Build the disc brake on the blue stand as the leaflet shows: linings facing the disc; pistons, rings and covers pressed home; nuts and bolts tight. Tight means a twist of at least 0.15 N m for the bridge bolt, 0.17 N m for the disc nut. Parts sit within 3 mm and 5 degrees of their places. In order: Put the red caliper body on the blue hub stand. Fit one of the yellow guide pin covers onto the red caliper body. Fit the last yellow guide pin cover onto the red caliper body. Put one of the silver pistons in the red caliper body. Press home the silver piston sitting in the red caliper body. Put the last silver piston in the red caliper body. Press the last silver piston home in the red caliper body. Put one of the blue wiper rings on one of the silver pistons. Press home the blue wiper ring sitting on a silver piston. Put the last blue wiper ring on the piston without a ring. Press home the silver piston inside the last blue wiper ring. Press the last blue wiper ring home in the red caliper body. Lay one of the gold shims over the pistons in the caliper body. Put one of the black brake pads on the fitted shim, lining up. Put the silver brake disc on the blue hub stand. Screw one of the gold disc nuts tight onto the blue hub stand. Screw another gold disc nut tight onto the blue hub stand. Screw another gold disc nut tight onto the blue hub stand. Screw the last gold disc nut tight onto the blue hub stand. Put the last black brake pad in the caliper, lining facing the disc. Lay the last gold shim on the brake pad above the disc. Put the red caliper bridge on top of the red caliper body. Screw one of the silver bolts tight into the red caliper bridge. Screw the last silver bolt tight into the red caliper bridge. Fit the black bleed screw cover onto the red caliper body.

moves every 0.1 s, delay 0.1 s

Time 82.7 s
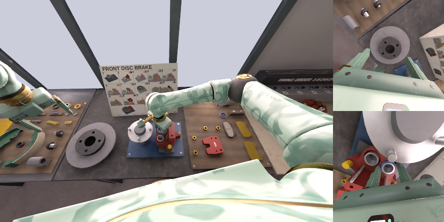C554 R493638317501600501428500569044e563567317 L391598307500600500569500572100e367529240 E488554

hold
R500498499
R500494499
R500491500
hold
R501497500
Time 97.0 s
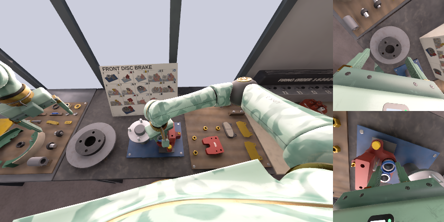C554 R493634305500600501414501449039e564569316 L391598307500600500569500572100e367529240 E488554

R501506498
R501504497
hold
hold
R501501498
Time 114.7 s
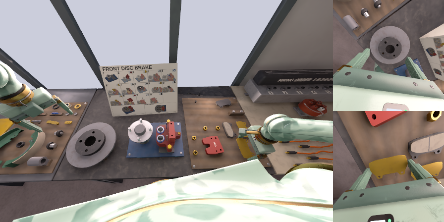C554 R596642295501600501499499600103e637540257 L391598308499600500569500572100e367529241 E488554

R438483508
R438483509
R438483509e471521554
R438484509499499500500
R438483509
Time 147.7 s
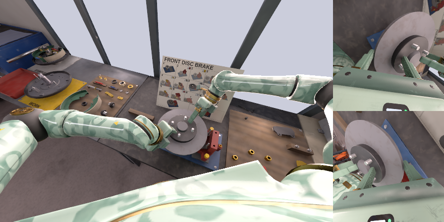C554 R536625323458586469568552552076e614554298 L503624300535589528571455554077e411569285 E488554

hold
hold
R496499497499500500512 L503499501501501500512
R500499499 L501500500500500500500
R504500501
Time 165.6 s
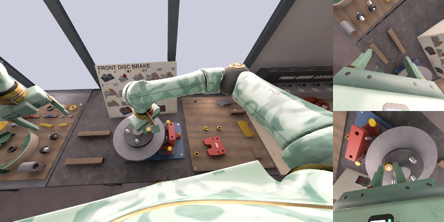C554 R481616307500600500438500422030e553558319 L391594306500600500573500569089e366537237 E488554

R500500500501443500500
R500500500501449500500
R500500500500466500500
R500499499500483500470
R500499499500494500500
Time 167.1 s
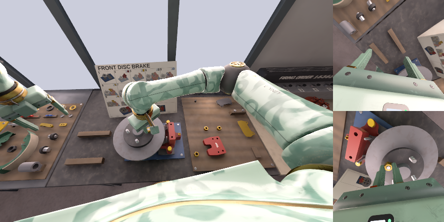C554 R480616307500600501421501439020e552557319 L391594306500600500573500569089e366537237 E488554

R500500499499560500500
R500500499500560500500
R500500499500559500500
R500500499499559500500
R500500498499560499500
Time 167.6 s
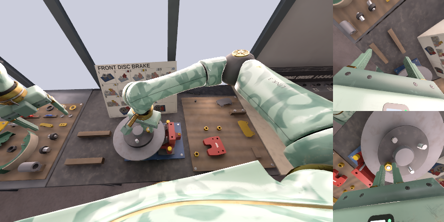C554 R480616307500600501409499541020e551550321 L391594306500600500573500569089e366537237 E488554

R500500498499560499500e498487501
R500500498499560500500
R501500498499559500500
R501500498499559499500
R501500498499560499500
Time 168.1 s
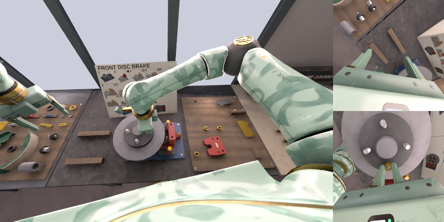C554 R481616307500600501495499600020e549542321 L391594306500600500573500569089e366537237 E488554

R501500498499560500500
R501500498499559500500e496486499
R501500498499559499500
R501500497499560499500
R501500497499560500500
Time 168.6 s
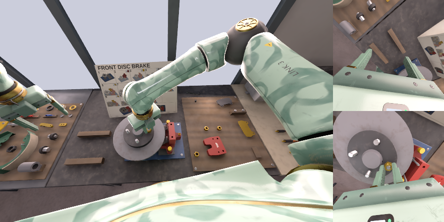C554 R481616307500600501580499560020e546533320 L391594305500600500573500569089e366537237 E488554

R501500497499560499500
R501500497499555499500e492487496
R501499497499535499500
R501499497499514500500
hold
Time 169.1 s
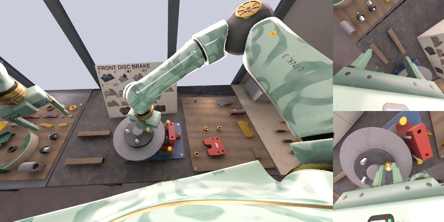C554 R480617307500600501595501468020e543526319 L391594306500600500573500569089e366537237 E488554

hold
R501499497500499500510
hold
hold
hold
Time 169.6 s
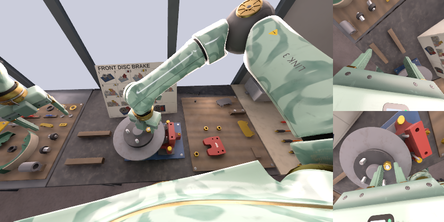C554 R481616307499600501594501467030e543525319 L391594306500600500573500569089e366537238 E488554

R500500500499495500500
R500500500500475500500
R500500500500454500500
R500500500500443500500
R500500500500441500500
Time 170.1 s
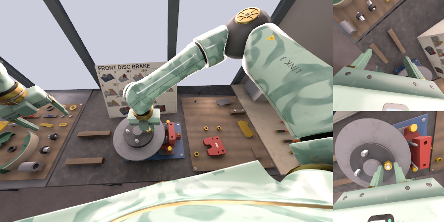C554 R480617307500600501600500501030e544529319 L391594306500600500573500569089e366537238 E488554

R500500500500440501500
R500500500500440501500
R501499500500440500500
R500499500501440500500
R500500500501441501500
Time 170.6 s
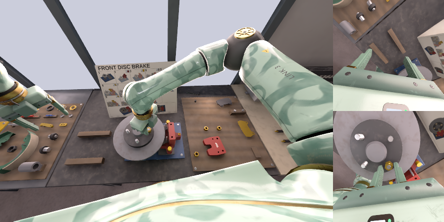C554 R481616307500600500535500594030e548537321 L391594306500600500573500569089e366537237 E488554

R500500499500441501500
R500499499500440500500
R500499500500440500500e504518500
R500500500500441500500
R501500500501441500500
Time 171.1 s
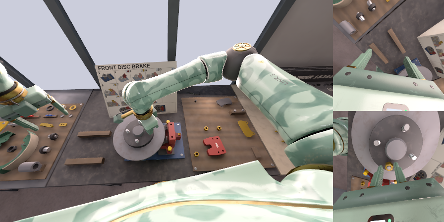C554 R481616306500600500433500574030e550546321 L391594306500600500573500569089e366537237 E488554

R500500500501441501500
R500500500500440501500
R500500500500440500500
R500500500501441500500
R500499499501441501500
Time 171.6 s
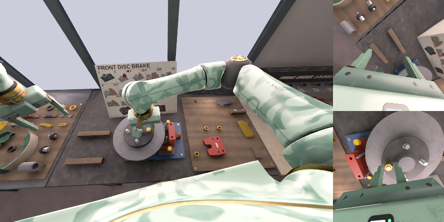C554 R481616306500600500403500475030e552553320 L391594306500600500573500569089e366537237 E488554

R501499499500440501500
R501500500500440500500e502517495
R500500501501441500500
R500500500501444500500
R500500499500449500500
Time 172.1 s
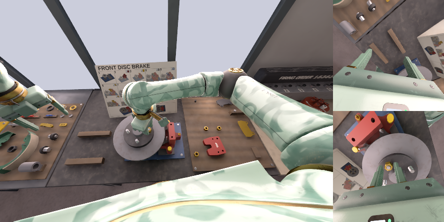C554 R481617307500600501476501403030e553562318 L391594306500600500573500569089e366537238 E488554

R500500499500465500500
R500499500500483500470
hold
R500500500500499500500
hold
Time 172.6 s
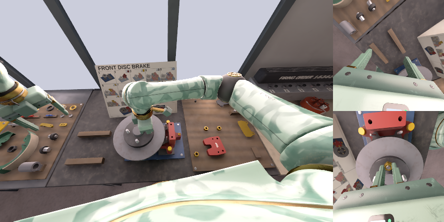C554 R481616307500600501519501402020e553565317 L391594306500600500573500569089e366537238 E488554

R500500500500504500500
R500500500500524500500
R500500499500546500500
R500500499500558500500e500489504
R500500499500560500500
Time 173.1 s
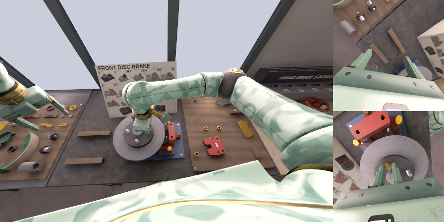C554 R480617307500600501486501401020e552562318 L391594306500600500573500569089e366537238 E488554

R500500499500560500500
R500500499500559500500
R500500499499559500500
R500500499499560500500
R500500499499560500500e498488502
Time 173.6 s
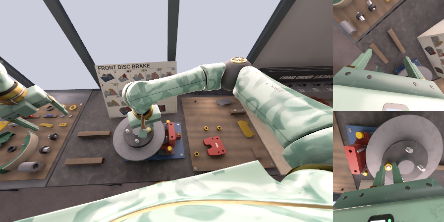C554 R480616307500600501403500477020e552555320 L391594306500600500573500569089e366537237 E488554

R500500499500559500500
R500500499500559499500
R500500498499560499500
R500500498499560500500
R500500498499560500500e496488500
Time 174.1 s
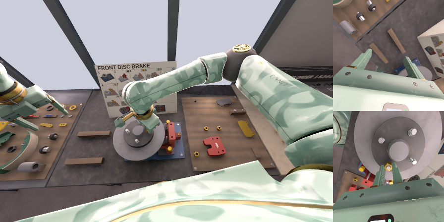C554 R480616307500600501427499569020e550547321 L391594306499600500573500569089e366537237 E488554

R501500498499559500500
R501500498499559500500
R501500498499560499500
R500500498499560499500
R500500498499560499500
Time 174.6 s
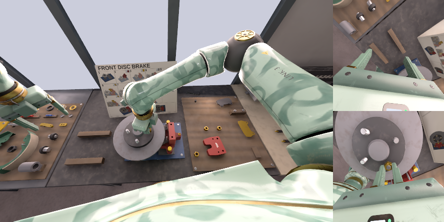C554 R480616307500600501538499593020e549539321 L391594306500600500573500569089e366537237 E488554

R501500498499559499500
R501500498499559500500
R501500497499560500500e493486497
R501500497499560499500
R501500497499555499500
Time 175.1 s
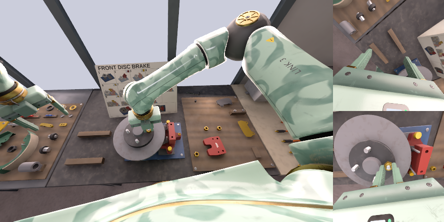C554 R481616307500600501598500520020e545530320 L391594306500600500573500569089e366537237 E488554

R501500497499535499500
R501500497500514499500
hold
hold
R501499497499499500510
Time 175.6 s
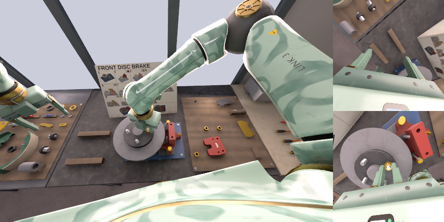C554 R480616307500600501594501467020e543525318 L391594306500600500573500569089e366537237 E488554

hold
hold
hold
R500500500500496500500
R500500500500478500500
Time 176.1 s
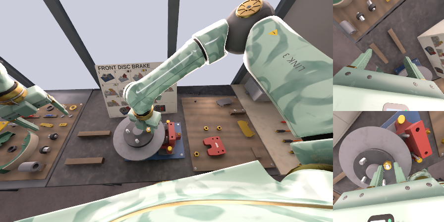C554 R481616306500600501595500468030e543525319 L391594306500600500573500569089e366537237 E488554

R500500500500458500500
R500500500500448500500
R500500500500447501500
R500500500500446501500
R500499500500446500500
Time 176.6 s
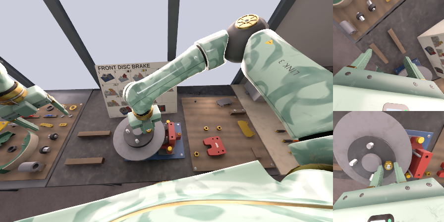C554 R481616307500600500593500536030e546531320 L391594306500600500573500569089e366537237 E488554

R501499500500447500500
R500500499500447501500
R500500500501446501500
R500500500501446500500
R500500500500447500500
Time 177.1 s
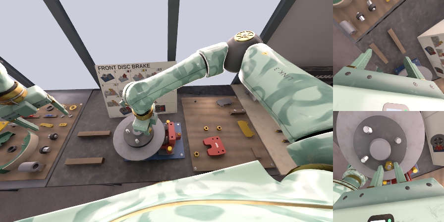C554 R481616307500600501512499599030e549539321 L391594306500600500573500569089e366537237 E488554

R500499500500447500500
R501500500500446501500e505517500
R501500499500446501500
R500500500501447500500
R500499500501450500493
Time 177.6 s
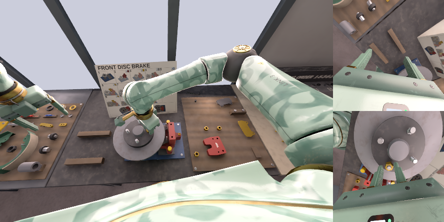C554 R481616306500600500431500572030e551547321 L391594306500600500573500569089e366537237 E488554

R500501499500468500500
R500502499
R500502500
R500501500500500500500
hold
R500500500500500500477
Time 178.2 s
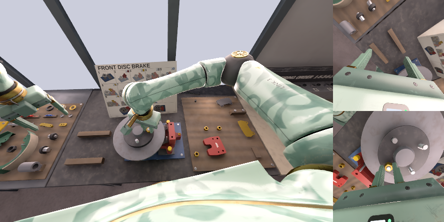C554 R481617306500600500405500532023e551550321 L391594306500600500573500569089e366537237 E488554

hold
hold
hold
R501500500500512500500
R501500499500533500500
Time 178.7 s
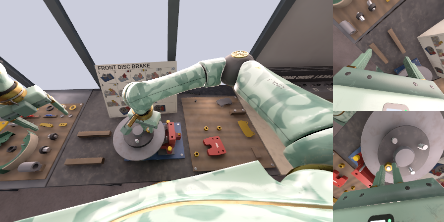C554 R480617306500600500406500534020e551550321 L391594306500600500573500569089e366537237 E488554

R501500499500548500500e499490501
R501500499500553500500
R501500499500554499500
R501500499500554499500
R501500499500554499500
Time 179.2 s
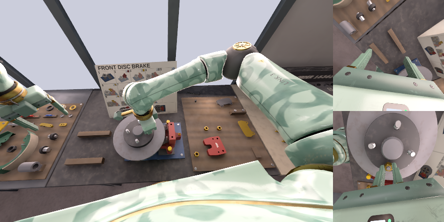C554 R480617307500600501466499594020e550545321 L391594306500600500573500569089e366537237 E488554

R501500498499554499500
R501500498499554499500e495489499
R502500498499554499500
R502500497499554500500
R501501497499554499500
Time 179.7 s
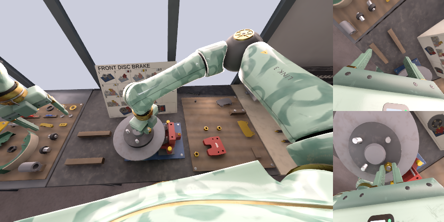C554 R480617307500600501551499586020e548538321 L391594306500600500573500569089e366537237 E488554

R501501497499553499500
R501501497499553499500
R501501497499554499500
R501501496499554499500
R501501496500542500500
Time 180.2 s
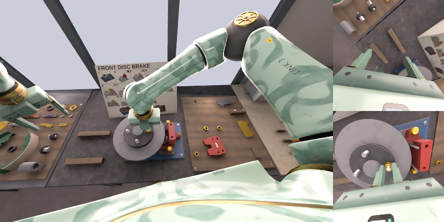C554 R480617307500600501600500495020e545530320 L391594306500600500573500569089e366537237 E488554

R501501496500521500500
R501501497499507500500
hold
hold
R500501497499501499510
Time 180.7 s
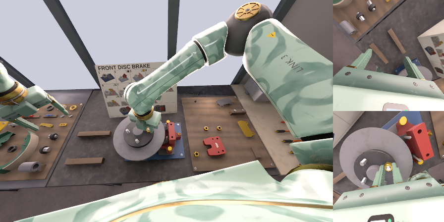C554 R481617307499600502595501469020e543527319 L391594306500600500573500569089e366537237 E488554

R500501497499501499503
R500493498499500500500
R504479499499496500500
R515474502500484500512e522488502
R531484504500468501500e539501506
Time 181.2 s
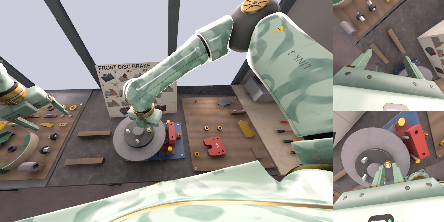C554 R482614307500600501596500470023e545524318 L391595306500600500573500569089e366537237 E488554

R541499507500456501500
R544508509500452500500
R544511508500451500500
R544512507500451500500
R545512508501451500500
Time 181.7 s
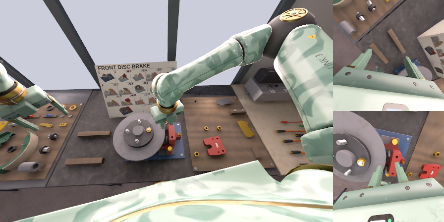C554 R501612310499600500590501543036e568529321 L391594306500600500573500569089e366537237 E488554

R545512508501451500500
R544512508500451500500
R544512508500451500500
R544512508501451500500
R544512508501451500500
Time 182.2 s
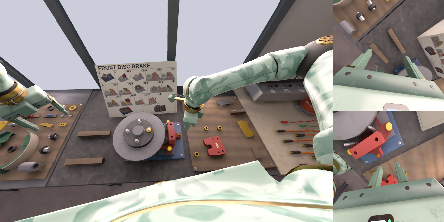C554 R527620315499600500514500599036e594539314 L391594306500600500573500569089e366537237 E488554

R544511508501451500500
R544511508501450500500
R542515508501452500500
R539520508500456500500
R530526506500466499500
